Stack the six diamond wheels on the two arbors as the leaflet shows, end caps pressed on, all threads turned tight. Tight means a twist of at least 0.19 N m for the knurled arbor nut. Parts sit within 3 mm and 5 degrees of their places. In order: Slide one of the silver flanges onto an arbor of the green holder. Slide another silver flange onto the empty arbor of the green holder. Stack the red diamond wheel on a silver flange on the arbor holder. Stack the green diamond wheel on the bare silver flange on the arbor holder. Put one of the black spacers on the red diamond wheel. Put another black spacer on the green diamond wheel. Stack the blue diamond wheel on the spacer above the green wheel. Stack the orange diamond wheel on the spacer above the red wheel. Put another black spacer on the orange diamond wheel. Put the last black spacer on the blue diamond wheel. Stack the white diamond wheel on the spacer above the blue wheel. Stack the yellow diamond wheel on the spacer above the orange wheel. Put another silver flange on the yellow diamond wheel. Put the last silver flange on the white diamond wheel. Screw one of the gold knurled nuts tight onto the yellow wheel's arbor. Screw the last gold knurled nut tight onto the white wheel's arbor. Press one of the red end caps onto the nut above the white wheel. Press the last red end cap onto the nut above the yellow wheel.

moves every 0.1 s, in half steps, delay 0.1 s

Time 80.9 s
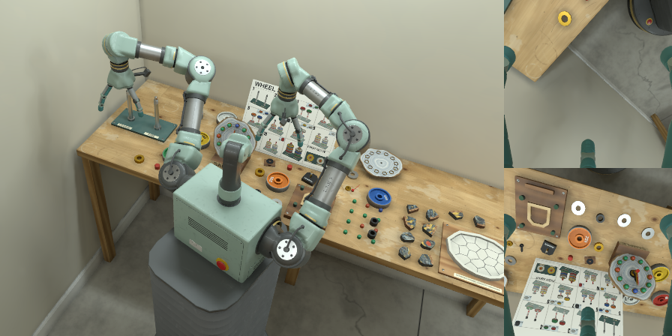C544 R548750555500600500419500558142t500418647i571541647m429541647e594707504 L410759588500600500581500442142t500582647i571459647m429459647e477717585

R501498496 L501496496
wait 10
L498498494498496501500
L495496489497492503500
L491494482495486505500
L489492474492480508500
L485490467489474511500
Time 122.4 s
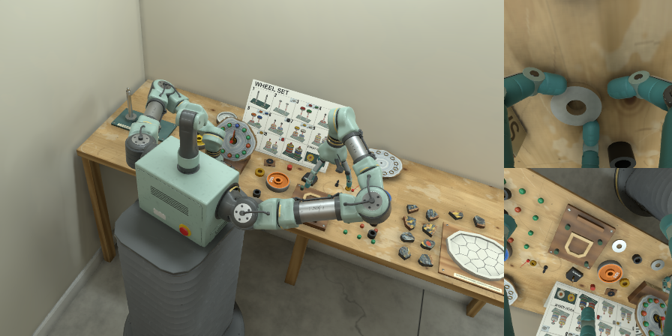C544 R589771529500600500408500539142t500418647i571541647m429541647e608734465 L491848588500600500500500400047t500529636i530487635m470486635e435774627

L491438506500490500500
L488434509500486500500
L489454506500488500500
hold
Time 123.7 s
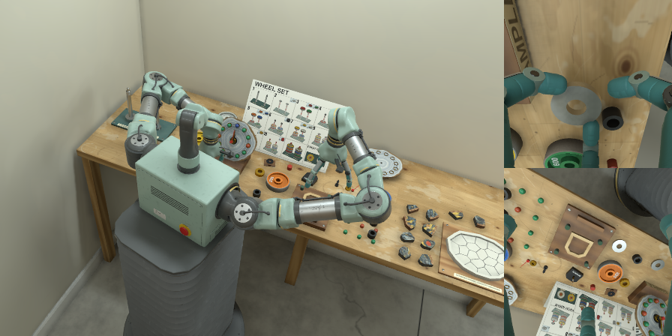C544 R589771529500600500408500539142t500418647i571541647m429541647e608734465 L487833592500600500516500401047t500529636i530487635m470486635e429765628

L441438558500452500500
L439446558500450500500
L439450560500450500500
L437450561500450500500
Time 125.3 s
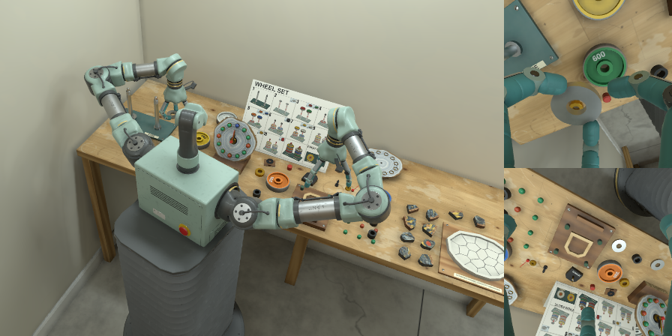C544 R589771529500600500408500539142t500418647i571541647m429541647e608734465 L448801632500600500596499472047t500529636i529487635m470486635e382754612

L438460563500450502500
L436464563500452500500
L434472563502452500500
L434480563502452500500
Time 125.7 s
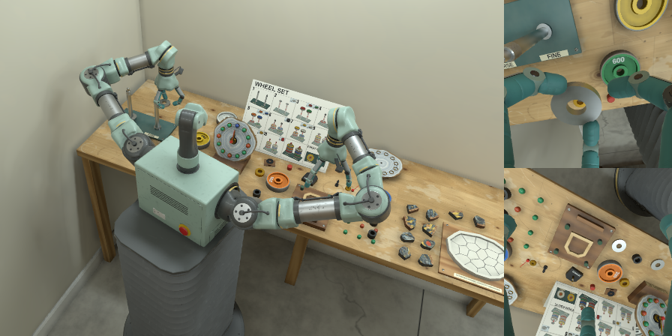C544 R589771530500600500408500539142t500418647i571541647m429541647e608734465 L438795643500600499600500499047t500529636i529487635m470486635e379753609

L437488561500452502500
L442498555500456502500
L454506545500466502500
L468512532502474502500
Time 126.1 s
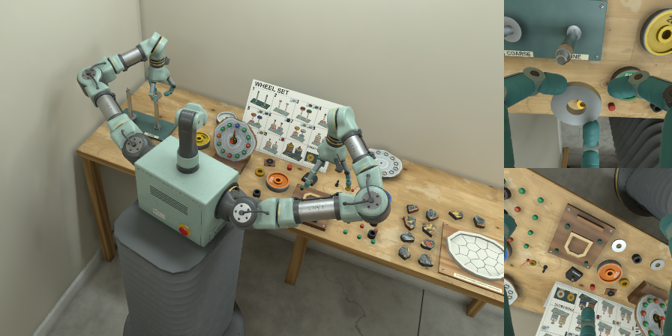C544 R589771530500600500408500539142t500418647i571541647m429541647e608734465 L428793653500600499597500525047t500529636i529487635m470486635e377753608

L481512516
L489508506502492500500
L496504501500496500500
hold
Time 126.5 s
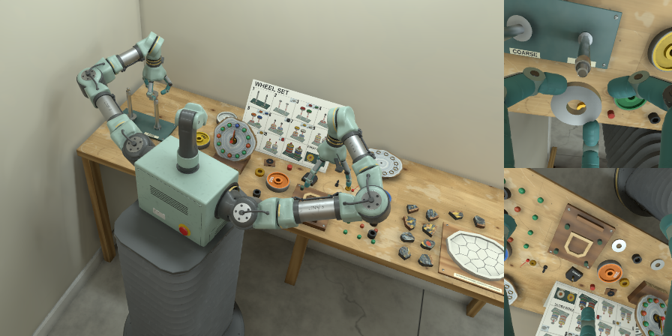C544 R589771530500600500408500539142t500418647i571541647m429541647e608734465 L425796656500600500594500534047t500529636i529487635m470486635e376754607

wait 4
L501496496
hold
L503496495
L501496496
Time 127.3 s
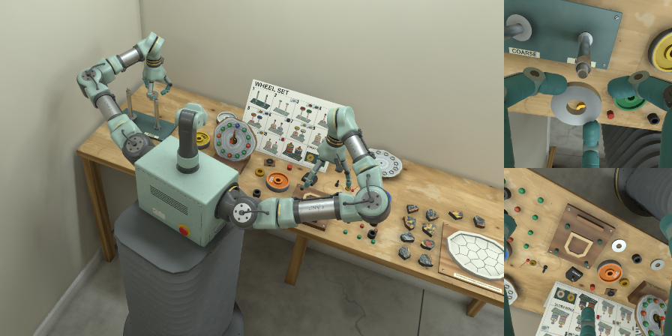C544 R589771530500600500408500539142t500418647i571541647m429541647e608734465 L425796656500600500594500535047t500529636i529487635m470486635e377754608

hold
hold
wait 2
L507504513
L512514526
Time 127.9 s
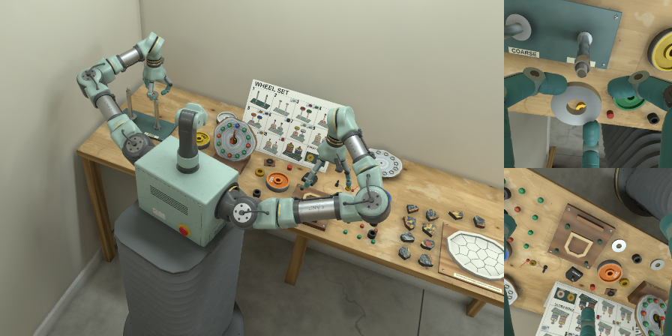C544 R589771530500600500408500539142t500418647i571541647m429541647e608734465 L425796656500600500594500535047t500529636i529487635m470486635e377754608

L513524530
L509532525
L505534515502500502500
L503534505
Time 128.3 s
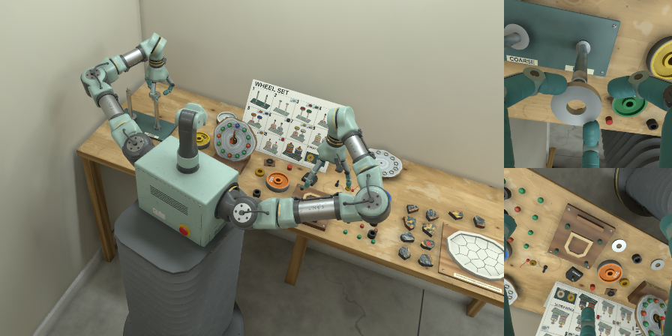C544 R589771530500600500408500539142t500418647i571541647m429541647e608734465 L427800660500600499594500534047t500529636i529487635m470486635e380755610

L500528500
L499522496
L499514496
hold
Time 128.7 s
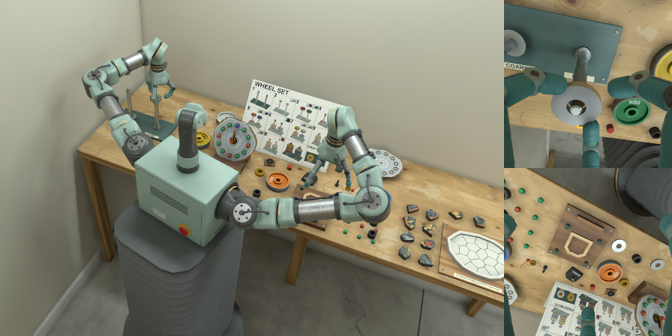C544 R589771530500600500408500539142t500418647i571541647m429541647e608734465 L427805661499600500594501535047t500529636i529487635m470486635e380757610

hold
hold
hold
L500506498497500505500
L502516498496500511500
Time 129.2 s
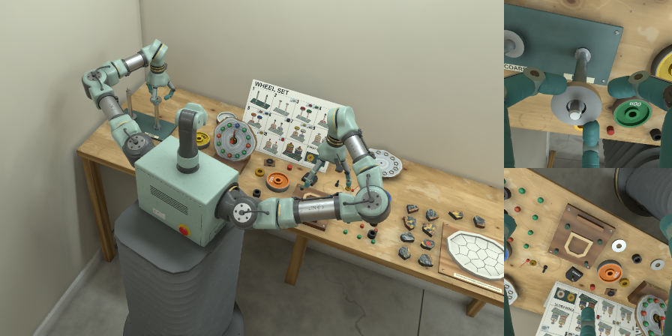C544 R589771530500600500408500539142t500418647i571541647m429541647e608734465 L427806661499600500594501534047t500529636i530487635m470486635e379757610

L502528500494500518500
L502534498492500520500
L502536498493500522500
L502538498493500522500
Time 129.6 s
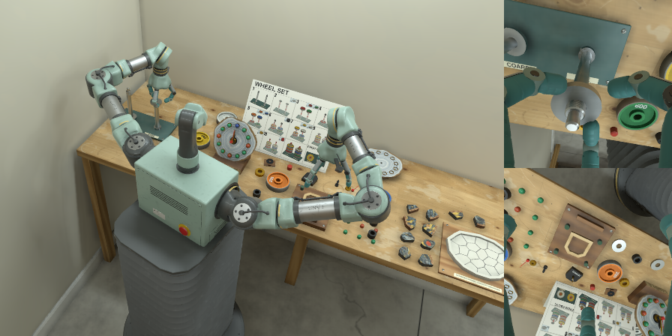C544 R589771530500600500408500539142t500418647i571541647m429541647e608734465 L427810661492600497593509534047t500529636i530487635m470486635e383757613

L502538498493500524500
L502540498493500524500
L502540498491500524500
L502540498491500523500
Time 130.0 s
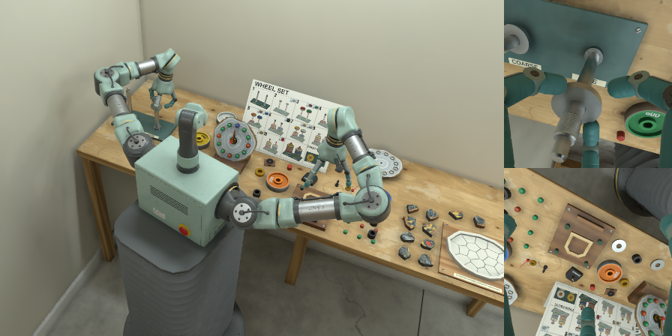C544 R589771530500600500408500539142t500418647i571541647m429541647e608734465 L427817661479597493591523534047t500529636i530487635m470486635e389758616

L502544498491500523500
L502550498493500522500
L502558498494500520500
L502564498495500515500i491501497
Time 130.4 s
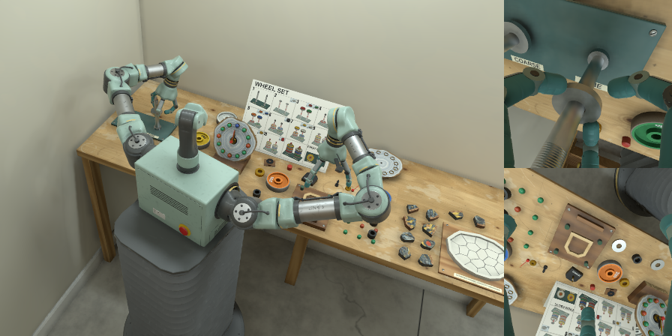C544 R589771530500600500408500539142t500418647i571541647m429541647e608734465 L427824661466593488588536532047t500529636i530487635m470486635e396759620

L502568498
L502566498
L502554498
L500538498t500499499
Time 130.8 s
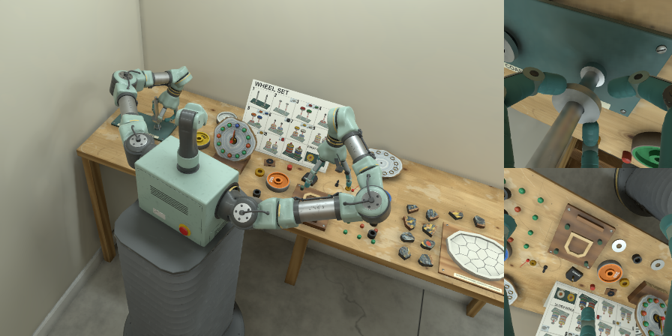C544 R589771530500600500408500539142t500418647i571541647m429541647e608734465 L427835661460590485585543531047t500529636i530487635m470486635e401764622

L500520498t500501500i494500499m507501499
Lt500504500i498498501m502498501
Lt500506501i501496502m499497502
Li501496502m499497502
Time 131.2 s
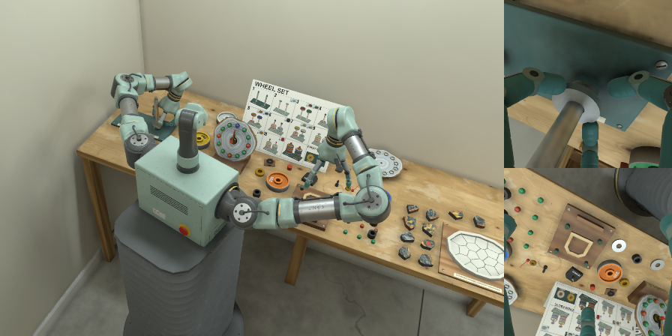C544 R589771530500600500408500539142t500418647i571541647m429541647e608734465 L427840661460591486585542531049t500530636i530486635m470485635e401767622

Li502497501m499497501
Lm499499501
Lt500501500
L500496498
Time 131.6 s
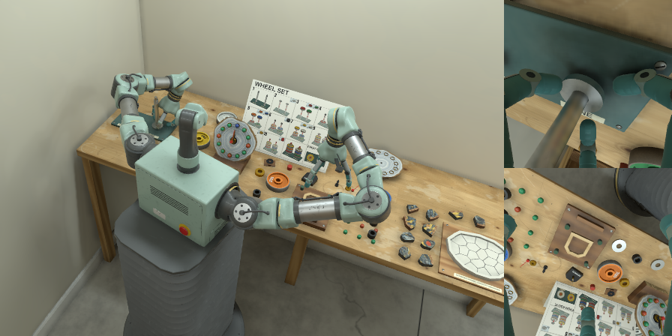C544 R589771530500600500408500539142t500418647i571541647m429541647e608734465 L427840661460591486585542531055t500535637i531482637m469482637e401767622

L500494498t500501501
hold
L500492498
hold
